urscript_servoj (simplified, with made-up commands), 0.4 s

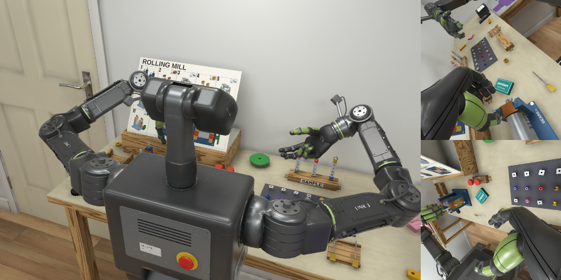R joints 81 52 -64 80 141 -97 82, 433 -166 255, -60 80 6, 24 25 -94, 78, tips 15 2 124, 24 94 125, 6 95 125, -10 40 66, -21 39 60. L joints 82 62 -60 103 122 -86 -43, 403 213 189, -3 -6 -100, 0 100 -6, 36, tips 15 -21 124, 21 -72 125, 4 -73 125, -12 -73 122, -27 -75 109. Torso joints 369. Base. Camera -545 -265 821, 81 29 -51, 35 -94 2
right: servoj([1.4148, 0.9086, -1.1222, 1.3947, 2.4542, -1.6883, 1.4357])
right: rq_move(48)
right: set_thumb([0.015, 0.002, 0.124])
right: set_index([0.024, 0.094, 0.125])
right: set_middle([0.006, 0.095, 0.125])
right: set_ring([-0.010, 0.040, 0.066])
right: set_little([-0.021, 0.039, 0.060])
left: servoj([1.4252, 1.0748, -1.0434, 1.8039, 2.1257, -1.4987, -0.7567])
left: rq_move(159)
left: set_thumb([0.015, -0.021, 0.124])
left: set_index([0.021, -0.072, 0.125])
left: set_middle([0.004, -0.073, 0.125])
left: set_ring([-0.012, -0.073, 0.122])
left: set_little([-0.027, -0.075, 0.109])
set_torso([0.369])
set_base([0.000, 0.000, 0.0000])

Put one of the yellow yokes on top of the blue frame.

right: servoj([1.5482, 0.9291, -1.1962, 1.2350, 2.1192, -1.8400, 1.4095])
right: rq_move(138)
right: set_thumb([0.015, 0.020, 0.125])
right: set_index([0.024, 0.076, 0.126])
right: set_middle([0.006, 0.077, 0.125])
right: set_ring([-0.010, 0.040, 0.065])
left: rq_move(158)
left: set_thumb([0.015, -0.020, 0.124])
left: set_middle([0.004, -0.072, 0.125])
set_base([0.000, 0.000, -0.0001])
